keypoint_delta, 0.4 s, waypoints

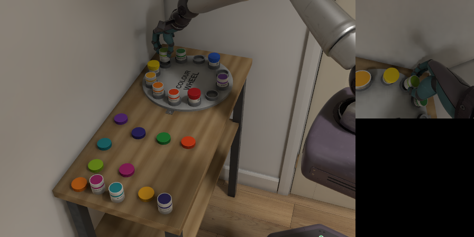R -79 782 1243, -1 100 0, -72 0 70, 29, tips 15 25 124, 24 69 125, 6 70 125, -10 43 56, -22 41 51. Base. Camera 848, -3 66 75, 100 4 0

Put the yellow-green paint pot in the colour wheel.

R500506498489500510510500490t501512497i499493498m500494498r500499500l501499501 B500500500
